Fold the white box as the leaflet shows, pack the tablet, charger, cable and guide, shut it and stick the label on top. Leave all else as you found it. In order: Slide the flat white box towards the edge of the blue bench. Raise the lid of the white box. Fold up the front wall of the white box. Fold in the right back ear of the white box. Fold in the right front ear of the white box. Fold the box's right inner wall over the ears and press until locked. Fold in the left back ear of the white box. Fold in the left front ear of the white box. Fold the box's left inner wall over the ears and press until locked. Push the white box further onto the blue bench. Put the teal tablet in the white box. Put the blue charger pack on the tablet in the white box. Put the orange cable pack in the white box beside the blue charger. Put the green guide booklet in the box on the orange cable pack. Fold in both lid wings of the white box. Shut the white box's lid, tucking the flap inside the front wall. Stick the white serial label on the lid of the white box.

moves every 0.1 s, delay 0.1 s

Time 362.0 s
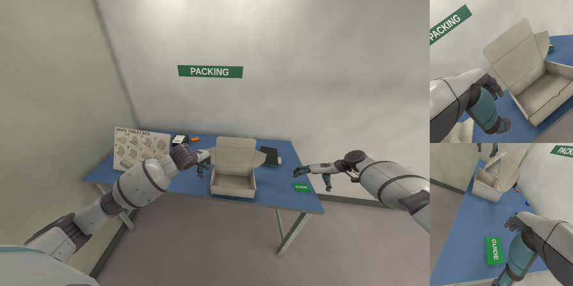C536 R640675387497600502418496558119t522472643i530644645m506645645e637594271 L484647387503599513471513405060t521482653i530402655m506402654e379631299 E517536

B508496509
B521491522
B535486537
B546482549
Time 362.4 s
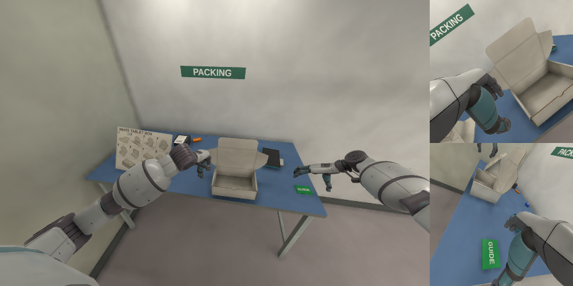C536 R641674388497600503418496558119t522472643i530644645m506645645e639594273 L484646388504599514471514405060t521482653i530402655m506402654e380631302 E517535

B553480556
B556479558
B554480556
B547482550
